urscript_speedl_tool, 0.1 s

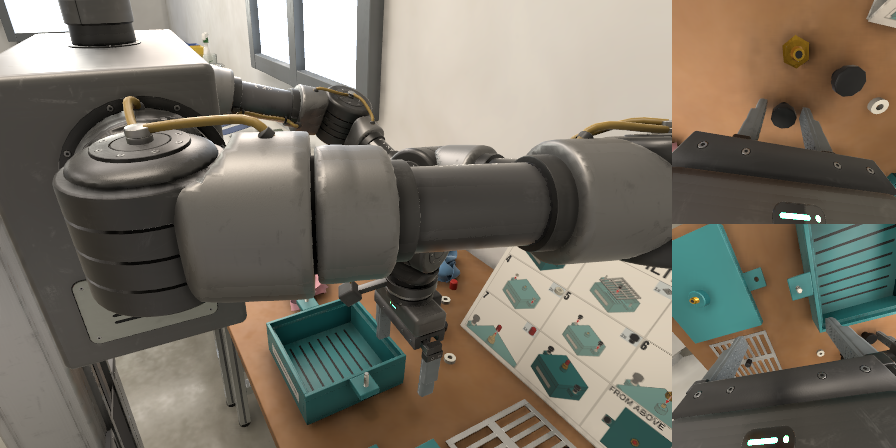R 99 485 467, 0 100 0, -40 0 92, 110. L 138 614 702, 0 100 0, 40 0 -92, 46. Base. Camera 1454, 0 48 88, 100 0 0

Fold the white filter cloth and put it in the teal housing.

speedl(in_tool([0.000, 0.000, 0.000, 0.00, 0.00, 0.00]), a=5) # right
rq_move(0) # right
speedl(in_tool([0.002, 0.001, -0.118, 0.00, 0.00, 0.00]), a=5) # left
rq_move(147) # left
set_base([0.000, 0.000, 0.00])
